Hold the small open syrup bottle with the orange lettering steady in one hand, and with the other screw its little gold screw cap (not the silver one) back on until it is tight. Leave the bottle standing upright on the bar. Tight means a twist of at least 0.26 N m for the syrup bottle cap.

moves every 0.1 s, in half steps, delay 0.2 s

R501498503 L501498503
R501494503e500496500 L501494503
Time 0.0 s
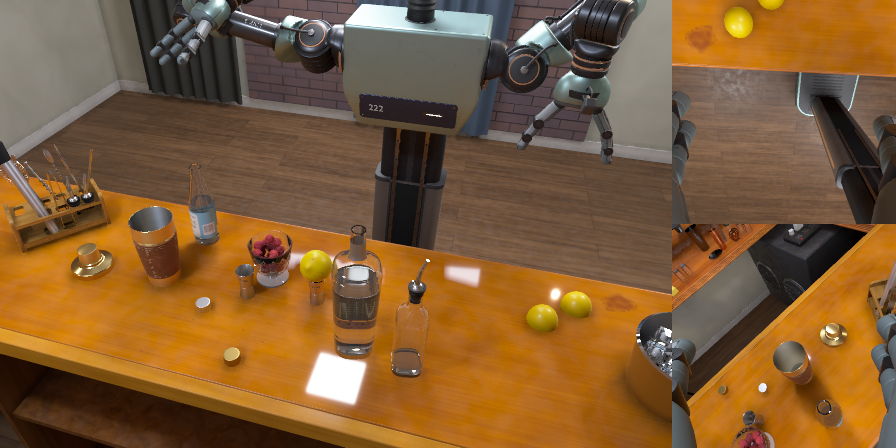C537 R421590500439553441445526580126t500425646i512574647m488574647e413594590 L607621468500600500404500527126t500575645i512426647m488426647e657548528

R501482503e500484500 L501482503e500484500
R503466504e503464504 L501466503e503470499
R503452504e514432525 L503454504e499458502
R504442502e543382560 L503444504e493450505
R504446502e535400545 L503448504e494452504
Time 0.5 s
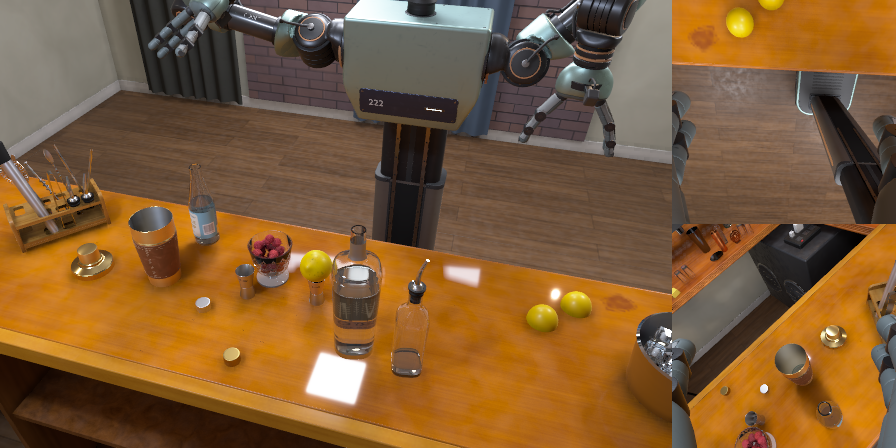C537 R421585500439554441445526580126t500425646i512574647m488574647e413590591 L607615468500600500404500527126t500575645i512426647m488426647e657544529

R504452505e512440513 L503454504e497456501
R504458502e498462499 L502460501e501460498
R499460497e493470492 L499462497e502462496
R499460497e491470491 L498460499e501460498
R500466500e471508460 L499466502e505464496
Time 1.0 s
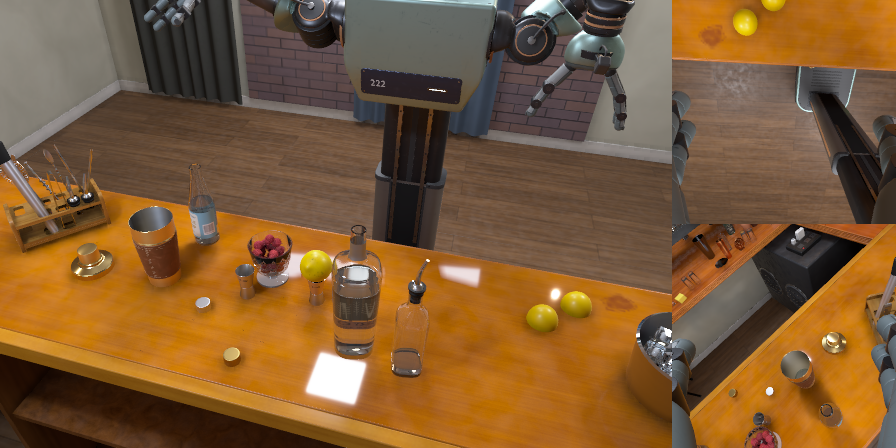C537 R421571500439553441446526580126t500425646i512574647m488574647e419568599 L608602468500600500404500527126t500575645i512426647m488426647e656531530

R503476504e460538442 L501476503e508474493
Re478526464
hold
R500500504
Re501500503 L504498505
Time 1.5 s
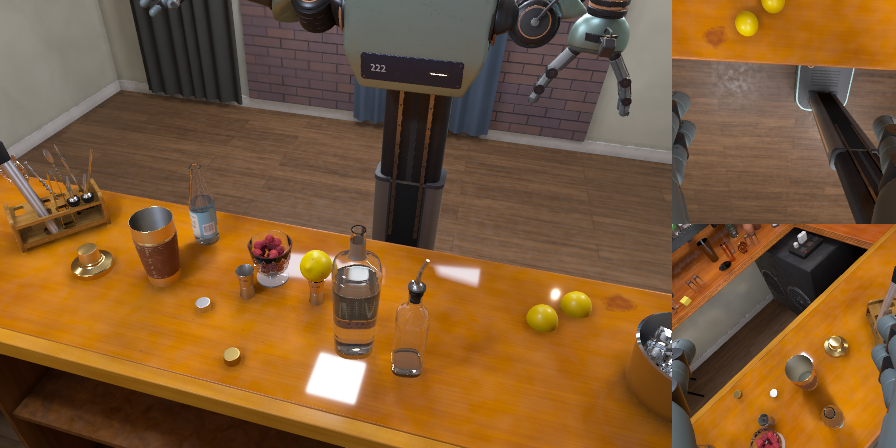C537 R421566499439553441445526580126t500425646i512574647m488574647e413570590 L607597468500600500404500527126t500575645i512426647m488426647e657523528

hold
R498506495502498492500t500507500i500493500m500493500e506486510 L494498495503494508500t500492500i500508500m500508500
R493522474507496472500t500512500i500488500m500488500 L477496479509482522500t500488500i500512500m500512500
R489538456508496453500t500511500i500489500m500489500 L463496463515470537500t500489500i500511500m500511500
R489548443507500438500t500509499i500490499m500490499 L453496451522460549500t500491500i500511500m500511500
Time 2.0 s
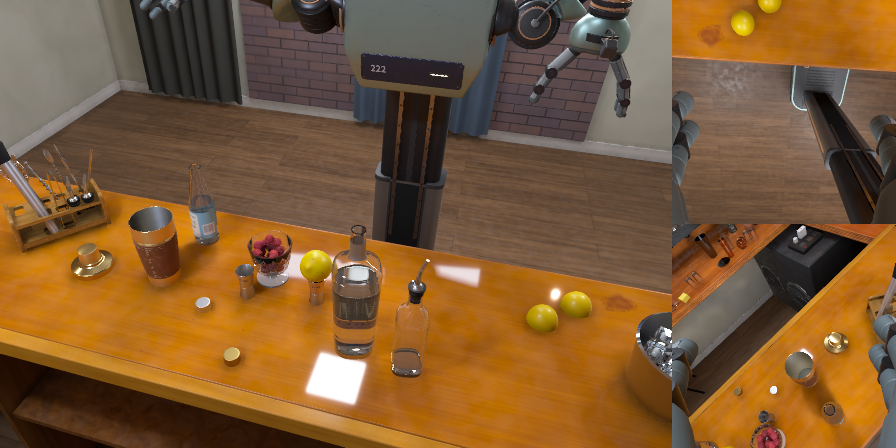C537 R420567498443557441446527580123t500429646i512569647m488569647e413569591 L606596467496600502403495524122t500570646i512431647m488431647e657524528

R490550436503504432500t500507500i500489500m500489500 L450498448528456555500t500493500i500504500m500504500
R490548436500510430500t500506500i500489500m500489500 L452498449534456558500t500494500i500504500m500504500
R492546437497514431500t500506500i500488500m500488500 L457500453536456557500t500498500i500500499m500500499
R492544442494518432500t500507500i500489500m500489500 L460500459539456556500t500500501i500506500m500506500
R493540447492522433500t500507500i500489500m500489500 L466500465541460552500t500502500i500502500m500502500
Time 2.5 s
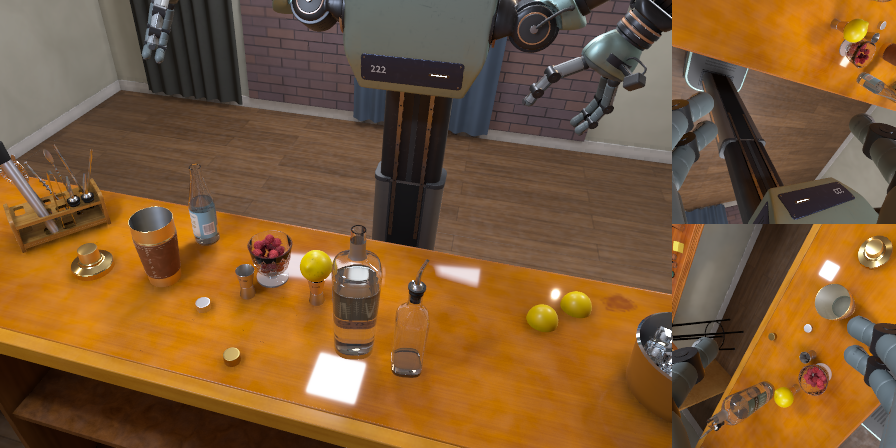C537 R418582482483582445473550582091t500443646i512551647m488551647e417556592 L591596454447584515416450480097t500557646i512443647m488443647e665536513

R493542452492522433500t500508500i500490500m500490500 L470500467544462550500t500498500i500503501m500503501
R494544454492524433500t500509500i500495500m500495500 L473502470549464550500t500487500i500510501m500510501
R497546458491524435500t500509500i500496500m500496500 L476504472551466549500t500499499i500501500m500501500
R499544462491524435500t500509500 L481506475552468547500t500494500i500506500m500506500
R502544465490524432500t500500499i500496500m500496500 L483508480557470547500t500504499i500495499m500495499
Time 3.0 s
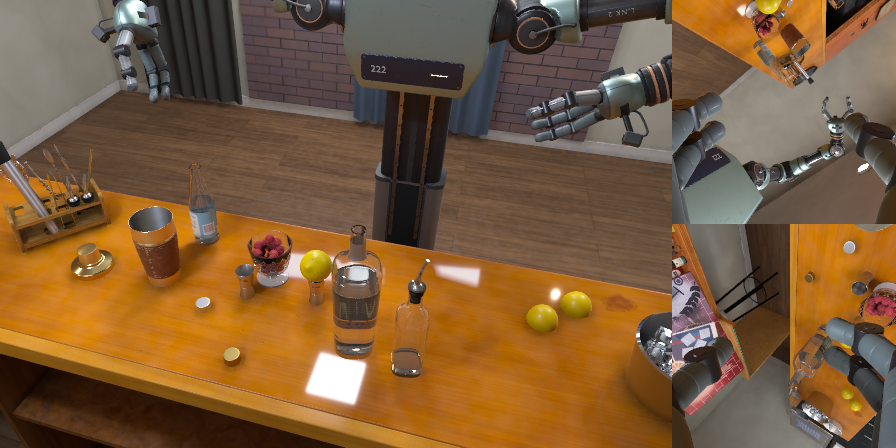C537 R417594467523576439525556579066t500455646i512538647m488538647e415555583 L582596444410541515461440431084t500551647i512450647m488450647e674559504

R503542472490526436500t500507499i500491499m500491499 L485508486558472545500
R503544477490526436500t500502500i500499500m500499500 L488510487558474545500
R502544479492526437500t500503500i500503500m500503500e489574499 L491508491557478543500t500502500e508572515
R501544480492526442500e496562500 L495508493554482539500e504544513
R501546480492528444500e499548502 L497510492553484536500e503546517
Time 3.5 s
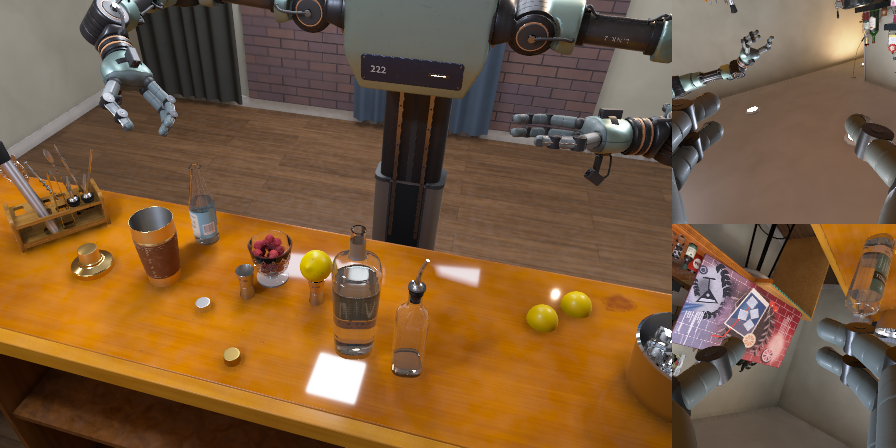C537 R418606457546547424571532563053t500463645i512532647m488532647e410574579 L577597437400494499502480402091t500554645i512446647m488446647e678583503

R500552482491532446500i500501500m500501500e503552508 L498510490553484536500e500566527
R501562485493538447500e508576515 L498510490557484538500e497580532
R502566487496544451500e514590521 L497512492557484538500e491584536
R503568490496550455500 L497514489560486540500e484588541
R500562496500552464500 L493514487561488538500e477592540
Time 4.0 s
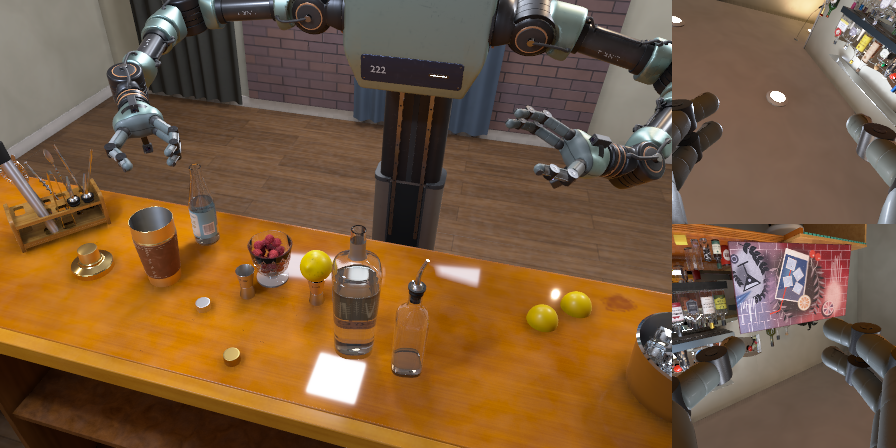C537 R417620451536518408593492535056t500463645i512536647m488536647e410591581 L576600433410467473515535408092t500555646i512446646m488446646e678599509

R500554500505548473500 L489514486559490534500
R500536504505538482500 L488510485548492529500
R496516507503532490500e516532508 L488506485538494522500e464568522
R495508509502528492500 L488502485534494517500
R495506511503530490500 L484504483536494518500
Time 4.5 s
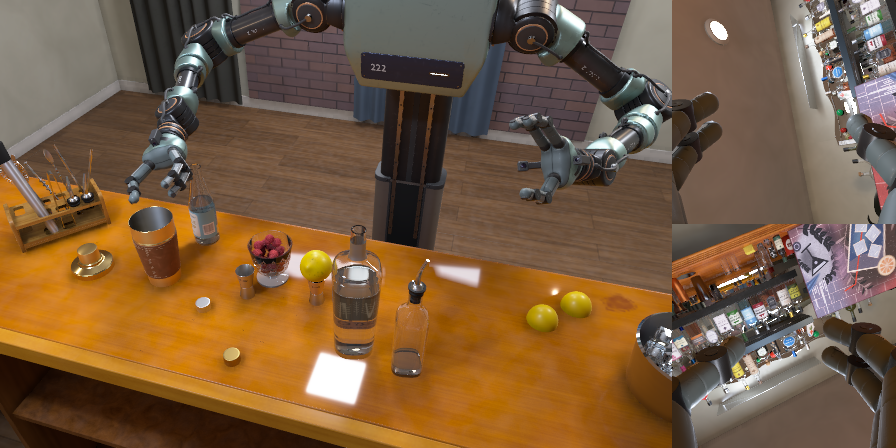C537 R416634450500514401594465495056t500463645i512536647m488536647e417614586 L574603428426462445504579439092t500555646i512446646m488446646e670623519

R489506517506536488500 L475500474545494523500
R484502523511542483500 L469500464551494524500
R479500528515544479500 L463498459552496522500
R477500531522542475500 L458500454550498521500
R478502534529540470500 L454502450553502520500
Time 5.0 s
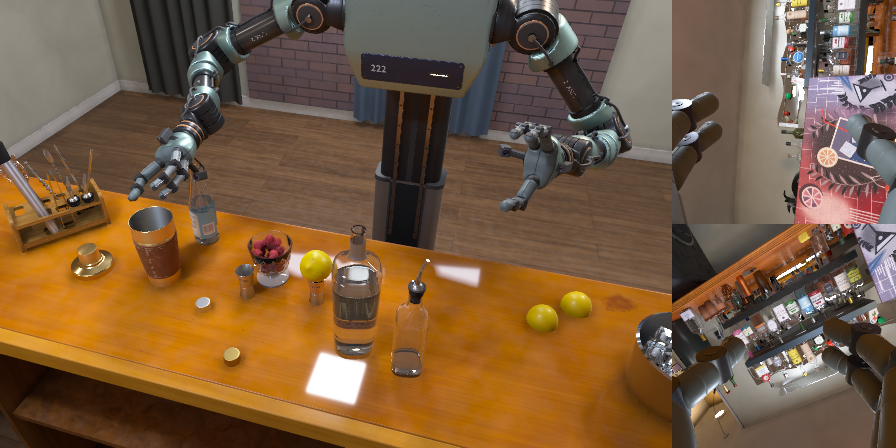C537 R412636454469522407581456462056t500463645i512536647m488536647e420620587 L567605420436474428488596475093t500555646i512446646m488446646e654643521

R484502532532532467500 L446506448556508517500
R490502533535524466500 L434512448562514516500
R495502536536518465500 L423520452564520515500
R499502542539514464500 L414524456564528515500
R501500547540510462500 L410530461563534512500
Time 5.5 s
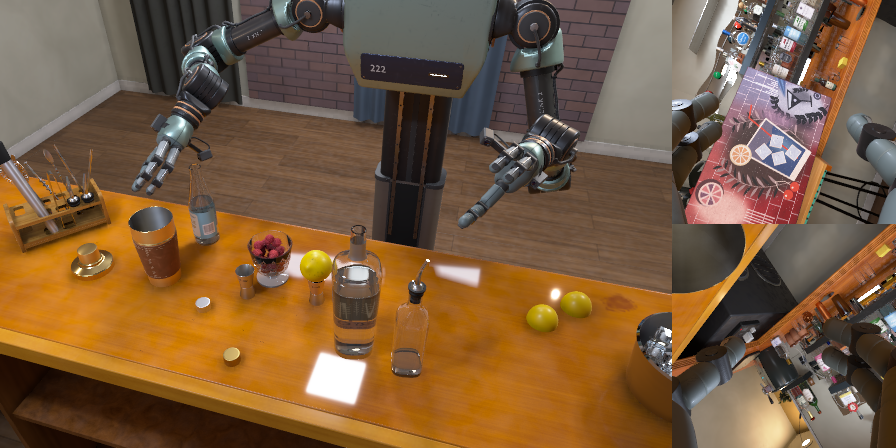C537 R407638462456557431551453428056t500463645i512536647m488536647e418618581 L551607405433502426471591529093t500555646i512446646m488446646e620657506

R504498554539510459500 L412532466563536509500
R508498563540512457500 L419532470561536509500
R511498571542512454500 L426534473559534508500
R512496573541512451500 L436534476555532506500
R512492578540512448500 L443534480553528507500
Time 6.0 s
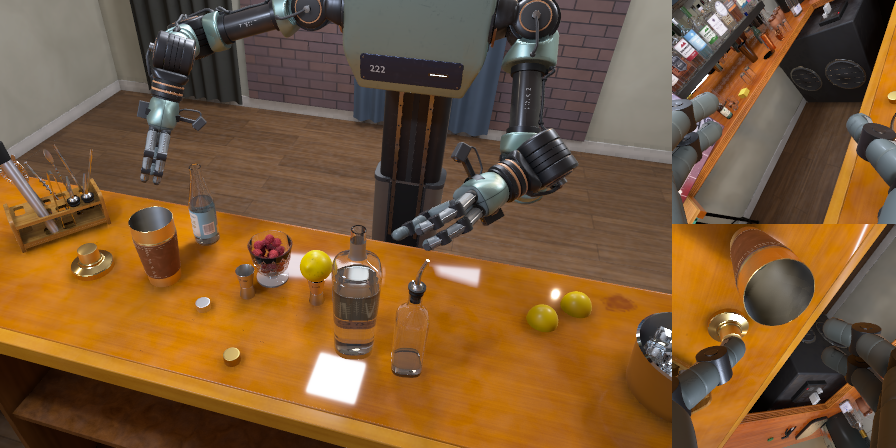C537 R408640477478590463526468409056t500463645i512536647m488536647e412606576 L526617396412529461482555582093t500555646i512446646m488446646e597646484

R515488577538512448500 L451532486549522505500
R516484571533512449500 L462528492543518504500
R516488560526510457500 L470524498535514502500
R518500543518506469500 L479522503527510500500
R519510530513504480500 L487516503519506498500
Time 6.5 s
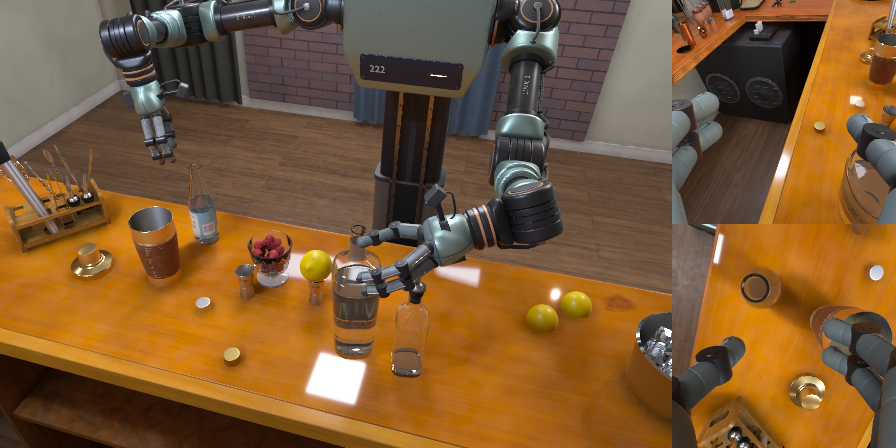C537 R412637496522597495507493400056t500463645i512536647m488536647e410598576 L511625392406534498502512599093t500555646i512446646m488446646e587629469

R513508518 L496508503
L503500504
R504498505500500500500
hold
hold
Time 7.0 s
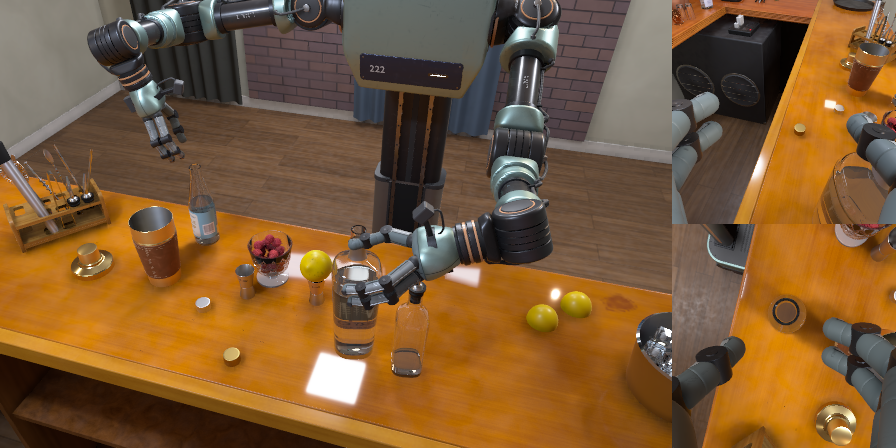C537 R415639500534594502504501400056t500463645i512536647m488536647e410597577 L508628393406534505506500600093t500555646i512446646m488446646e584623465

hold
hold
R505498507
R506496510 L507496504
R506496510
hold
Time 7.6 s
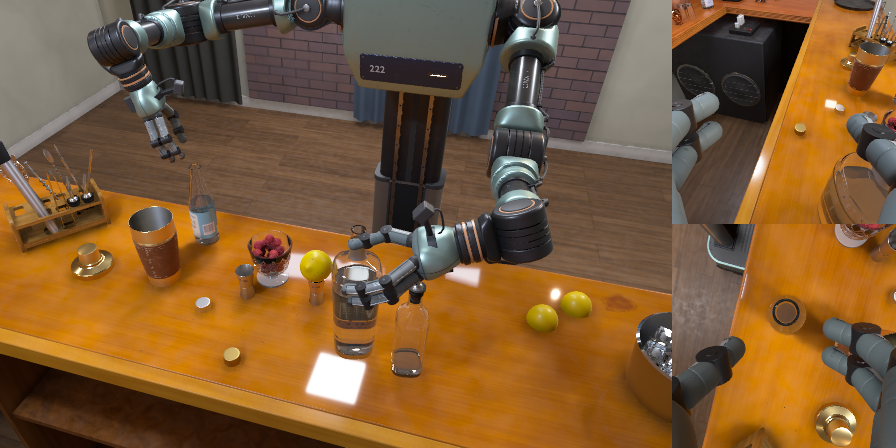C537 R415639501534594502504501400056t500463645i512536647m488536647e410597577 L507628393406534505506500600093t500555646i512446646m488446646e584623465

L504498502502500501500
hold
R505506503t500505500i500495500m500495500
R513526502
R519544503t500505500i500495500m500495500
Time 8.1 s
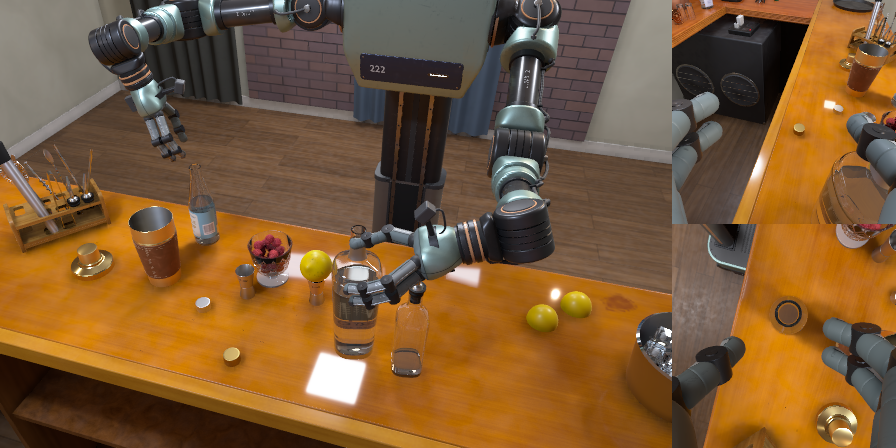C537 R415639501534594502504501400056t500463645i512536647m488536647e410594578 L508628393406534506506500600093t500555646i512446646m488446646e584623465

R521552504t500502500i500498500m500498500
R521552504t500508499i500493499m500493499
R520546506t500502500i500498500m500498500 L503498504
R518536505t500507499i500494499m500494499
R513524505t500498500i500501500m500501500
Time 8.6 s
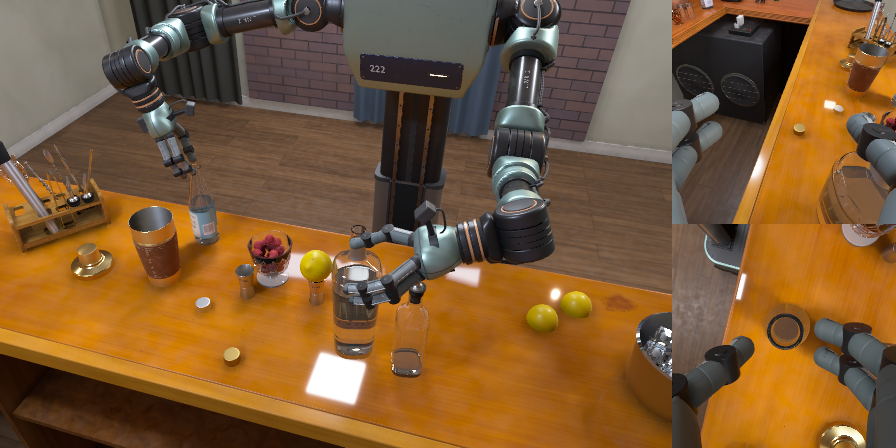C537 R419652500535594502504501400040t500471645i512528646m488528646e411601578 L508628393406534505506500600093t500555646i512446646m488446646e584623465

R509514505
hold
hold
hold
hold
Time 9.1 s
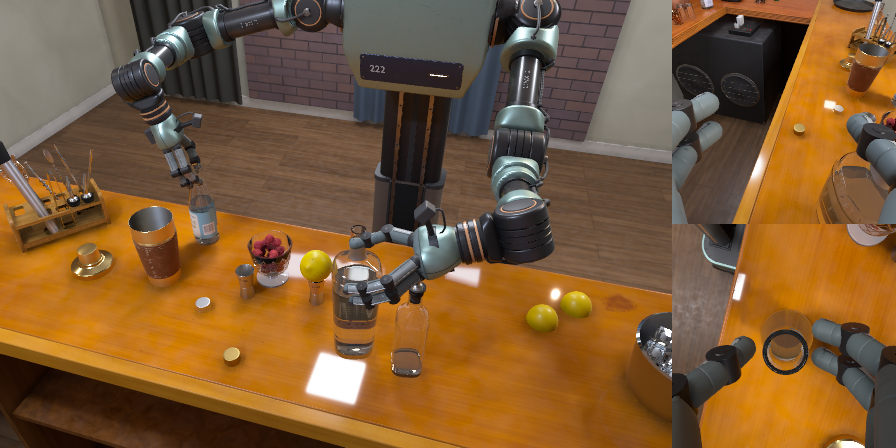C537 R421657501534594502504501400041t500470645i512528646m488528646e412605579 L508628393406534505506500600093t500555646i512446646m488446646e584623465

hold
Rt500506500i500494500m500494500
Rt500511500i500489500m500489500
Rt500511500i500489500m500489500
Rt500502500i500499500m500499500
R504498505t500506498i500496498m500495498
Rt500515494i500489496m500488496
Rt500522490i500483493m500482493
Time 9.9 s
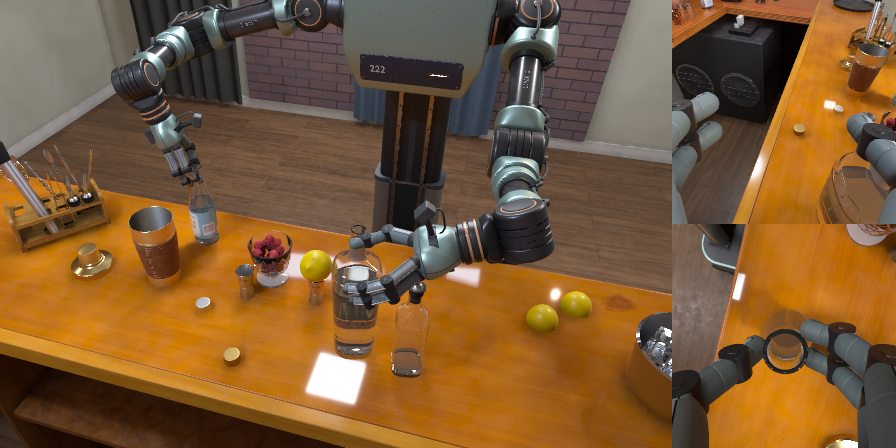C537 R421657500534594502504501400025t500479645i512520646m488521647e412605579 L508628393406534505506500600093t500555646i512446646m488446646e584623465

Rt500520491i500484494
R503488504t500517493i500487496m500484495
R499464502500502500500t500514495i500489497m500486496
R485442499499510502500t500516494i500487496m500485495
R454426490499524502500t500518492i500485495m500483494
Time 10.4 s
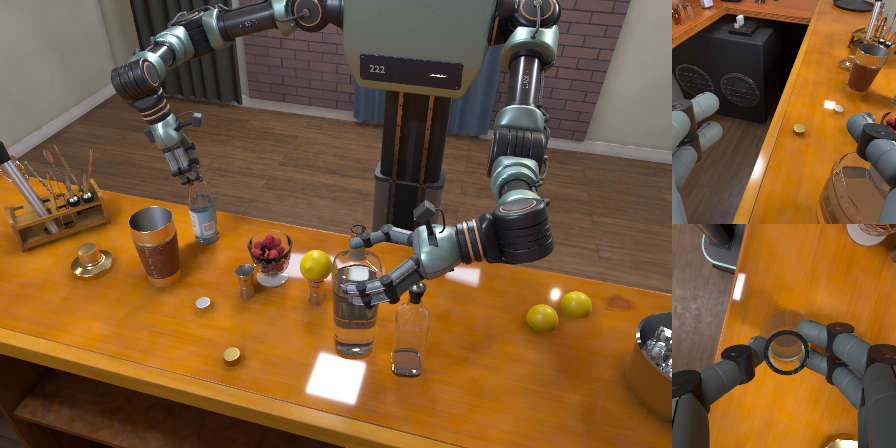C537 R421656500534594502504501400020t500482644i512518646m488519646e412605579 L508628393406534505506500600093t500555646i512446646m488446646e584623465

R421430482499540502500t500521490i500484494m500482493
R399444478500556500500
R393458472500564500500t500522490i500483494m500482493
R398466466501568498500i500483493
R414474454500568500500
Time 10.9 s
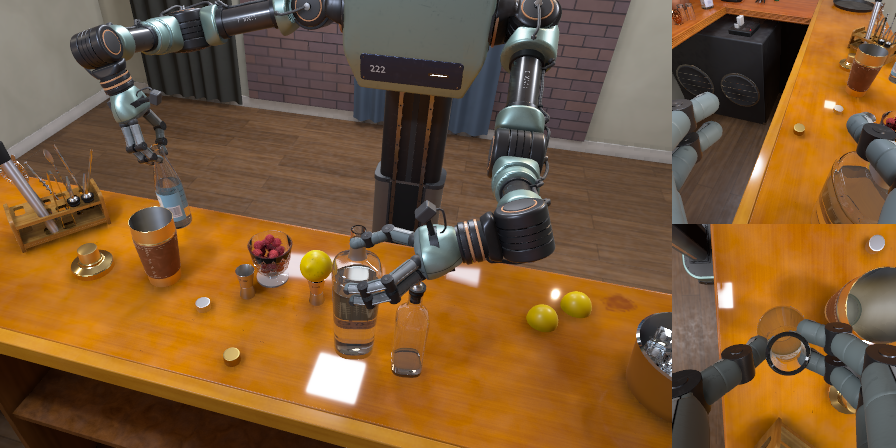C537 R401640495532594490469500405019t500482644i512517646m488518646e410601575 L508628393406534505506500600093t500555646i512446646m488446646e584623465

R430476435499570502500
R445472414498570504500
R469468394498562504500
R493466382498552504500
R520464378498538504500
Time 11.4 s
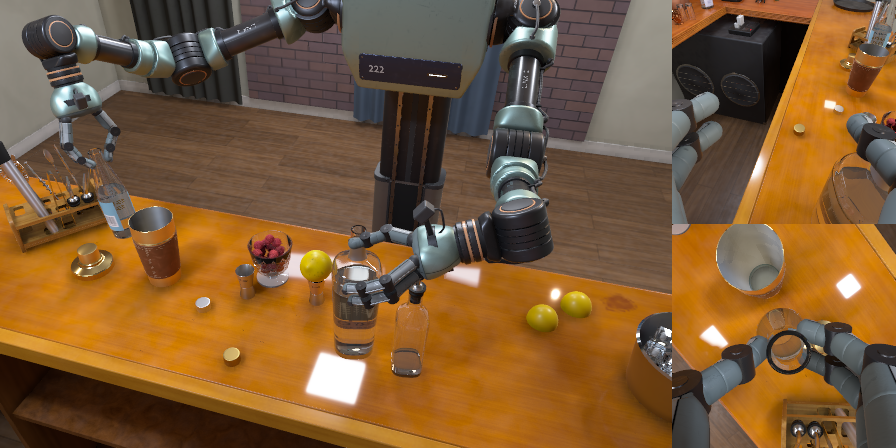C537 R379634477521594472418501442019t500482644i512517646m488518646e414611553 L508628393406534505506500600093t500555646i512446646m488446646e584623465

R546464384499524502500
R566466392
R581468398501502503500
R591470410501496503500
R599470416500490500500
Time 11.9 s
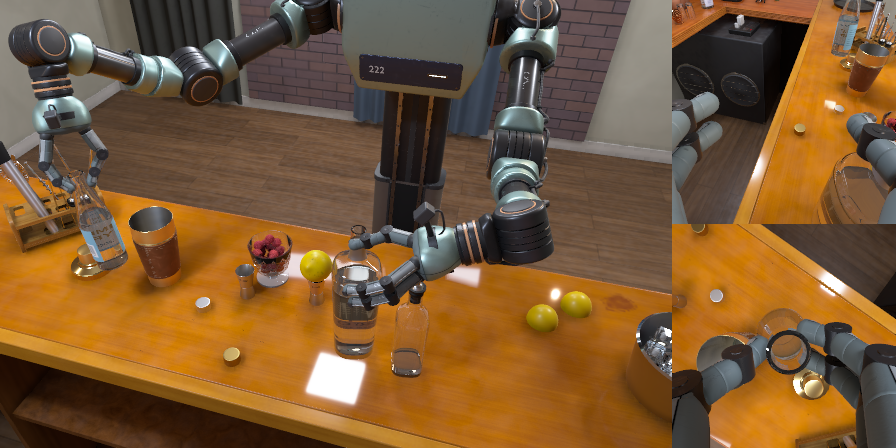C537 R388627445513594468407501464019t500482644i512517646m488518646e425608522 L508628392406534505506500600093t500555646i512446646m488446646e584623465

R603472425498488499500
R608472429497486501500
R610472435497486501500
R612472438498488499500
R617472443498488499500
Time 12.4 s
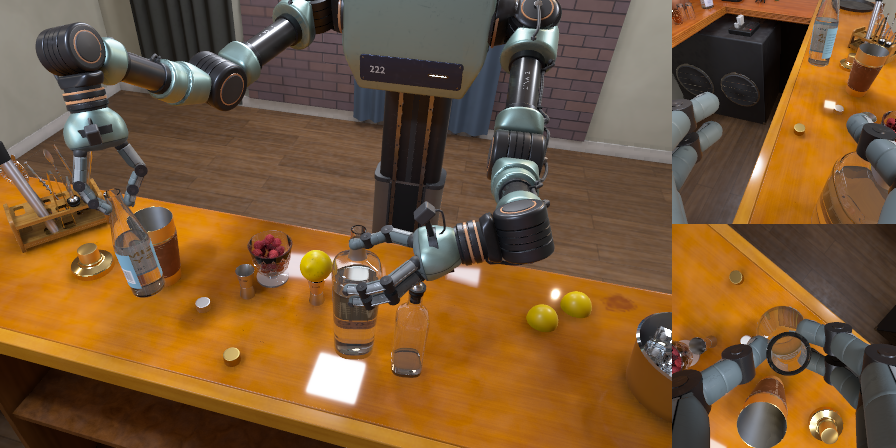C537 R414621422516594470411500455019t500482644i512517646m488518646e440603503 L508628392406534505506500600093t500555646i512446646m488446646e584623466

R618474448500488500500
R618474453500490500500
R621474456498492499500
R620476463498492499500
R618476466500494500500
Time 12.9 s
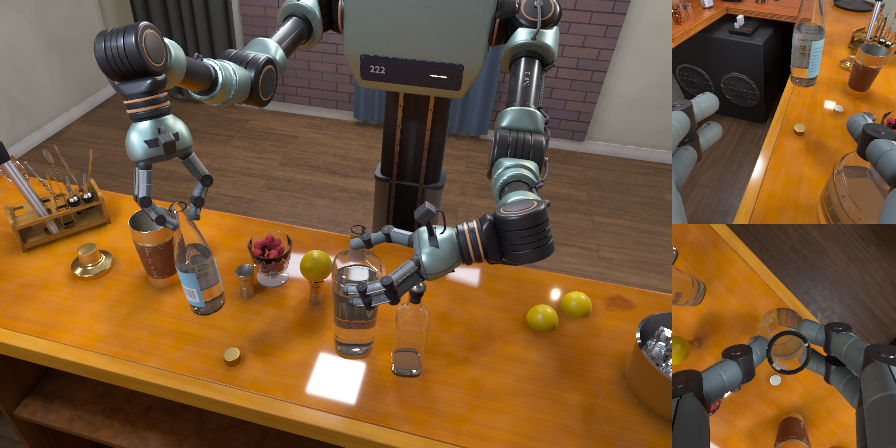C537 R446616406519594472416500446019t500482644i512517646m488518646e458596492 L508628392406534505506500600093t500555646i512446646m488446646e584623466

R614478471500496500500
R607480476
R591484484
R574484491
R554488496
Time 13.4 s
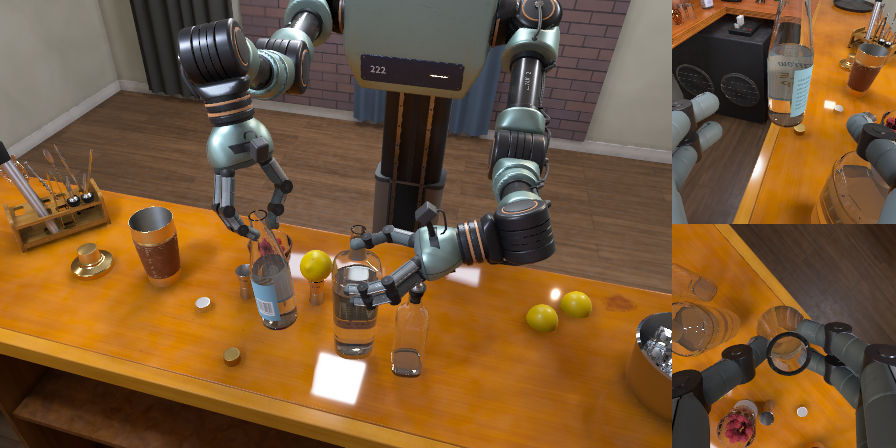C537 R476611396520594473418500442019t500482644i512517646m488518646e475588486 L508628392406534506506500600093t500555646i512446646m488446646e584623466

R534488499
R515492505498500499500
hold
hold
hold
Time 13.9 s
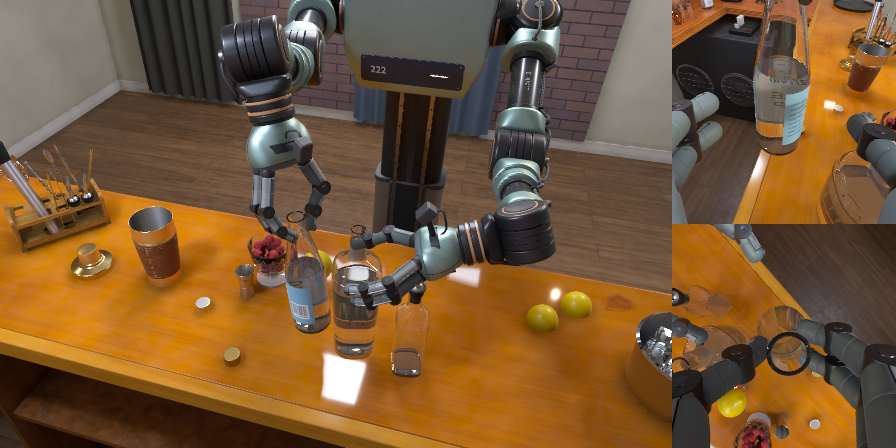C537 R487610393520594472418500442019t500482644i512517646m488518646e482584485 L508628392406534506506500600093t500555646i512446646m488446646e584623466

hold
hold
R499494511
R498494513
hold
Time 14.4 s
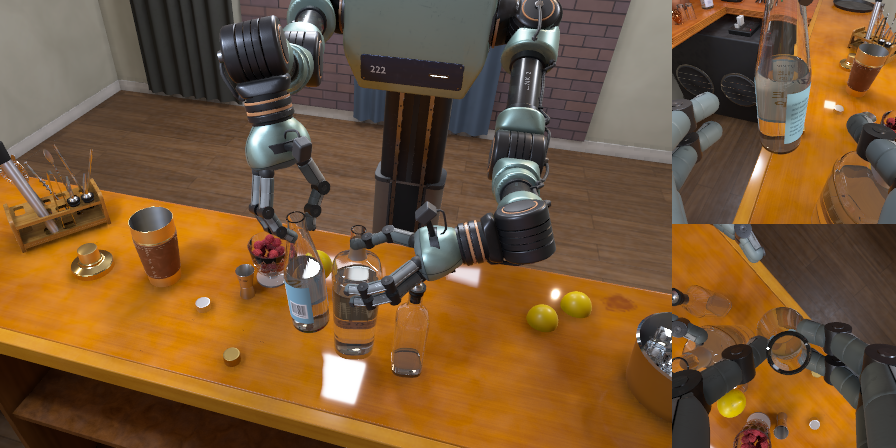C537 R487610394520594472418500442019t500482644i512517646m488518646e482584485 L508628392406534506506500600093t500555646i512446646m488446646e584623466

hold
hold
L480502508500500491500t500496500i500503500m500503500
L457508509501500485500t500493500i500505500m500505500
L445514510502500487500t500494500i500505500m500505500
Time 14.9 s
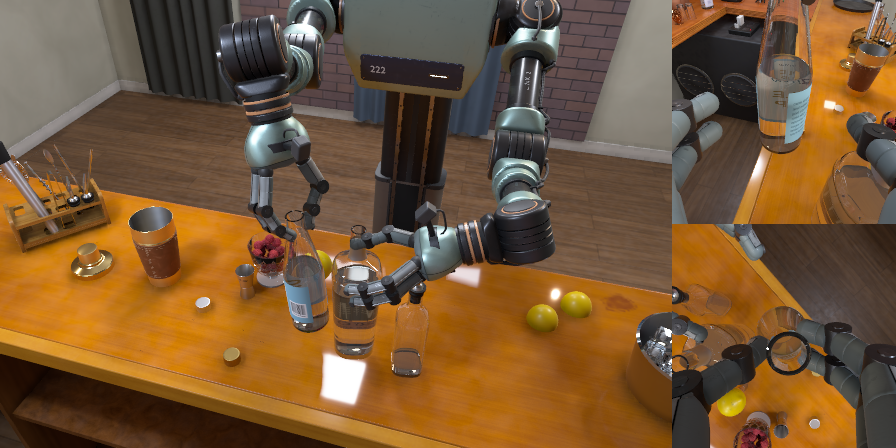C537 R486610394520594472418500442019t500482644i512517646m488518646e482585485 L508629392406535505506500600092t500555646i512446646m488446646e584623466

L444518509502500492500t500497500i500505500m500505500
L453518509500500496500i500504500m500504500
L461516510499500497500
L474510507t500498500
L485504508i500504500m500504500
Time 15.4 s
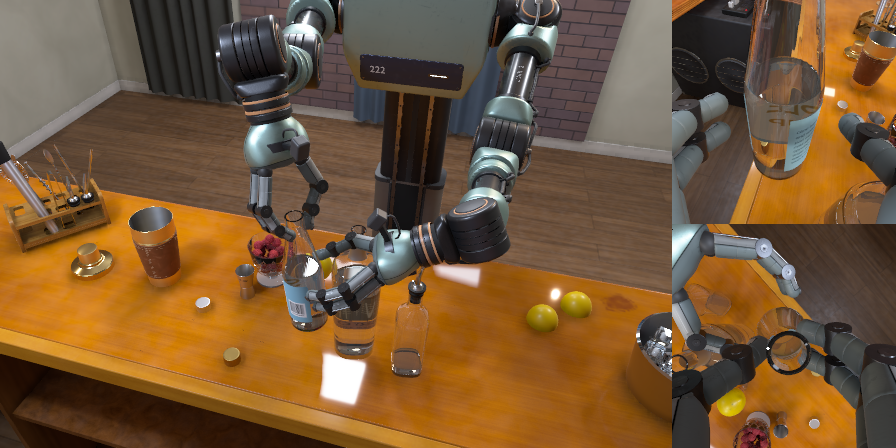C537 R486610394520594472418500442019t500482644i512517646m488518646e482585485 L494634394410543506506498600080t500549646i512453646m488453646e576617465

L495500506i500501500m500501500
Lt500497500i500503500m500503500
Lt500499500i500499500m500499500
hold
Lt500501500
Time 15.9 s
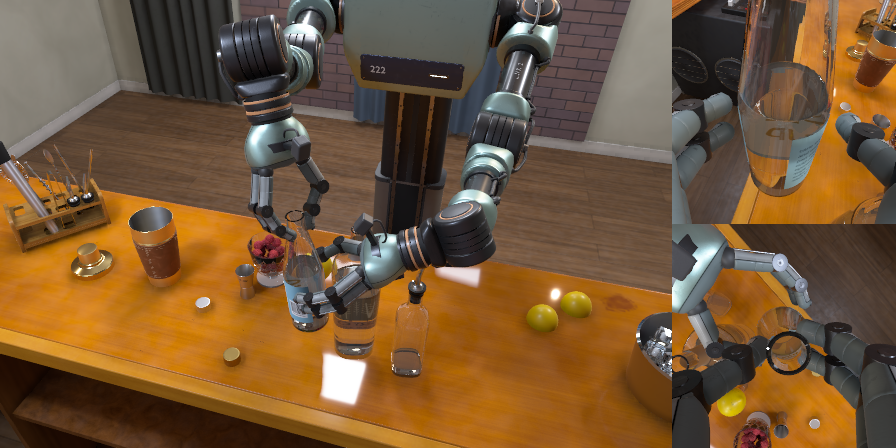C537 R486610394520594472418500442019t500482644i512517646m488518646e482585485 L491636393410543506506498600074t500546646i512456646m488456646e573614465

hold
L502496510
L501494512
hold
Rt500521491i500482492
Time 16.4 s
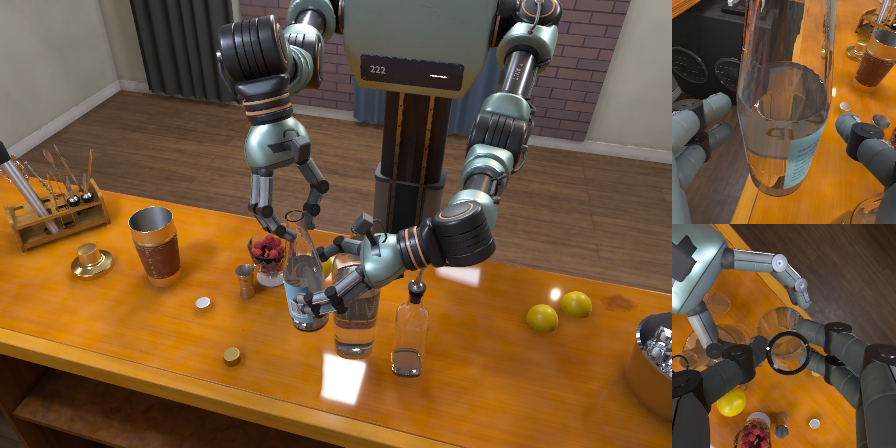C537 R486610394520594472418500442019t500482644i512517646m488518646e482585485 L490636394410543506506498600075t500547646i512455646m488455646e573615465

hold
hold
Lt500494500i500506500m500506500
Lt500488500i500512500m500512500
Li500512500m500512500
